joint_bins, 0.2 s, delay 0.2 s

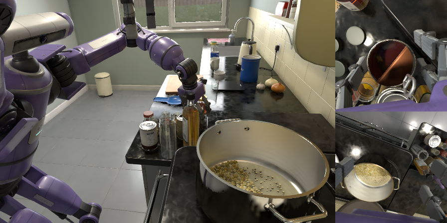R joints 164 68 -88 86 -48 115 -119, 474 -116 444, 0 0 -100, 0 100 0, 128. L joints 126 75 -107 99 -93 72 103, 648 284 14, 17 22 -96, 78 -62 0, 92. Torso joints 403. Camera 556 -639 515, -4 88 -46, 100 2 -5

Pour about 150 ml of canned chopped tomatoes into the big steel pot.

128 128 128 128 128 128 128 255 128 128 128 128 128 128 128 116 128
